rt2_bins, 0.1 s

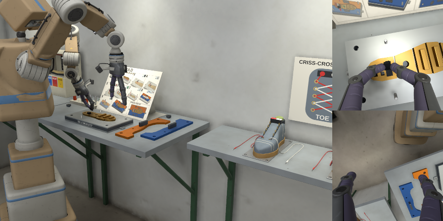R 327 -345 255, 0 0 -100, 0 100 0, 126, tips 0 -74 146, 0 74 147. L 362 206 75, 40 11 -91, 28 -96 0, 9, tips 0 13 144, 0 -12 144. Base. Camera -139 -1639 593, 45 85 -28, 88 -47 0

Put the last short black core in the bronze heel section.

0 128 128 128 128 128 128 0 128 128 128 128 128 128 128 128 128 127 134 129 255 128 128 128 128 128 128 128 128 128
